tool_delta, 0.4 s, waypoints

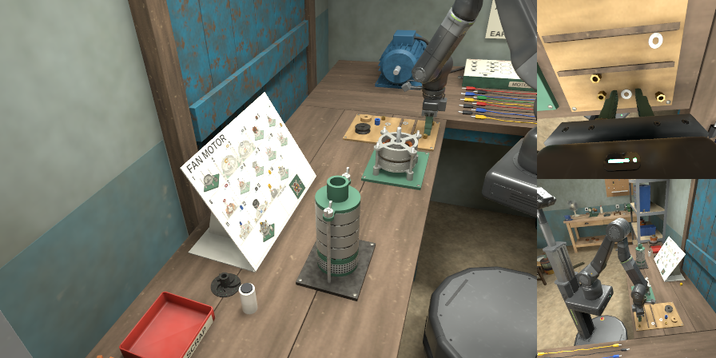R 488 706 1286, 0 100 0, 41 0 91, 31. Base. Camera 726, -5 56 83, 100 9 0

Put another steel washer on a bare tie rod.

R500500501500500500492 B500500500
